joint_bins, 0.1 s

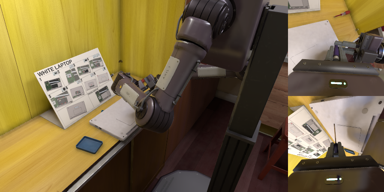R joints -26 -8 -6 102 -28 -32 119, 416 -12 863, 59 52 -62, -80 27 -53, 12. L joints 7 34 -38 99 -45 -18 -115, 411 15 883, 22 -69 -69, -55 -67 49, 17. Torso joints 864. Base. Camera -107 846 1501, 42 -73 -54, -85 -52 5

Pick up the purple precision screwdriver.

128 128 128 128 128 128 128 16 128 128 128 128 128 128 128 0 128 128 128 128
